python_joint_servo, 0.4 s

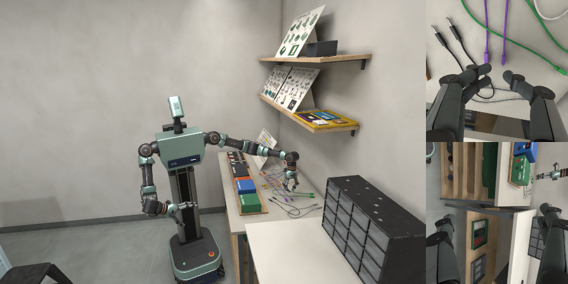R joints 22 6 100 68 -110 -59, 486 -76 979, -7 82 -56, 5 57 82, 126, tips 0 -75 146, 12 74 147, -12 74 147. L joints 16 65 66 66 -92 -119, 443 653 910, 8 -6 -99, 13 99 -5, 17, tips 0 18 145, 12 -16 146, -12 -16 146. Torso joints 703. Base. Camera 1527 -232 1800, -89 29 -35, 34 94 -8
right.servo_j([0.386, 0.109, 1.748, 1.193, -1.923, -1.022])
right.gripper.move(0.126)
right.move_thumb(0.000, -0.075, 0.146)
right.move_index(0.012, 0.074, 0.147)
right.move_middle(-0.012, 0.074, 0.147)
left.servo_j([0.283, 1.131, 1.158, 1.149, -1.606, -2.071])
left.gripper.move(0.017)
left.move_thumb(0.000, 0.018, 0.145)
left.move_index(0.012, -0.016, 0.146)
left.move_middle(-0.012, -0.016, 0.146)
torso.move(0.703)
base.move(0.000, 0.000, 0.000)

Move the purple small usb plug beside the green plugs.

right.servo_j([0.387, 0.108, 1.747, 1.192, -1.923, -1.022])
left.servo_j([0.320, 1.069, 1.070, 1.079, -1.580, -2.130])
left.move_index(0.012, -0.017, 0.146)
left.move_middle(-0.012, -0.017, 0.146)
